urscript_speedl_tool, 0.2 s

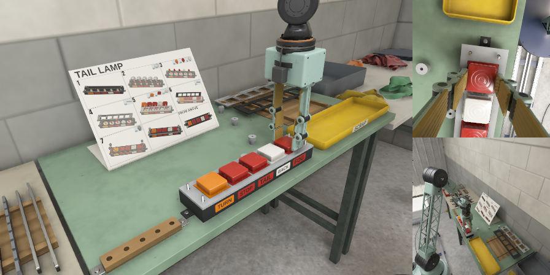R 206 375 695, 0 100 0, 60 0 -80, 53. Base. Camera 444, -2 46 89, 100 5 0

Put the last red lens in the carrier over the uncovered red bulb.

speedl(in_tool([0.002, -0.003, 0.002, -0.02, 0.00, -0.01]), a=5)
rq_move(162)
set_base([0.000, 0.000, 0.00])
